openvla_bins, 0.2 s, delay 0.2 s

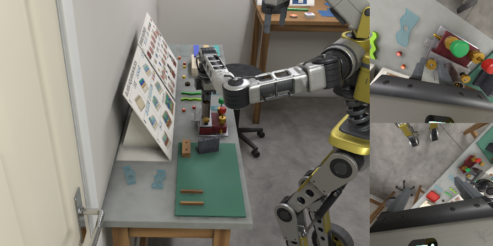R 343 -371 1617, -1 85 52, -62 40 -67, 110. L 82 -72 1679, -1 85 52, 22 51 -83, 32. Camera 889, 1 -85 -52

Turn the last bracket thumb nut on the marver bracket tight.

128 128 128 128 128 128 255 128 128 128 129 58 85 74
